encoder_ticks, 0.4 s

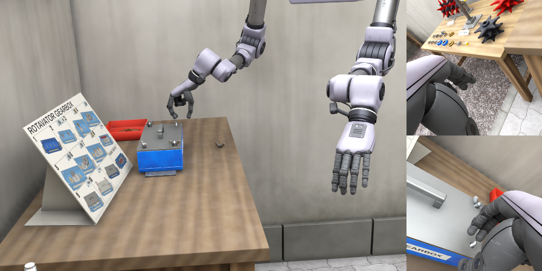R joints -26 19 112 -20 -78 82, 285 -450 949, -1 -1 -100, 34 -94 0, 35, tips 16 22 125, 23 72 125, 5 72 126, -11 40 66, -27 38 60. L joints 19 -3 70 -4 -53 1, 596 243 929, 0 0 -100, -100 0 0, 96, tips 15 12 123, 26 -105 124, 5 -106 125, -16 -106 122, -40 -102 103. Torso joints 648. Base. Camera 1641 519 1369, -80 -52 -29, -53 85 -5
1750,2264,3320,1818,1159,2985,35,16,22,125,23,72,125,5,72,126,-11,40,66,-27,38,60,2266,2010,2849,2004,1449,2063,96,15,12,123,26,-105,124,5,-106,125,-16,-106,122,-40,-102,103,648,0,0,2048

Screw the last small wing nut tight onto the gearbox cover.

1599,2297,3381,1902,1476,2657,35,15,22,125,23,72,125,5,72,126,-11,40,66,-27,38,60,2266,2011,2849,2003,1450,2063,96,15,12,123,26,-105,124,5,-106,125,-16,-106,122,-40,-102,103,648,0,0,2048
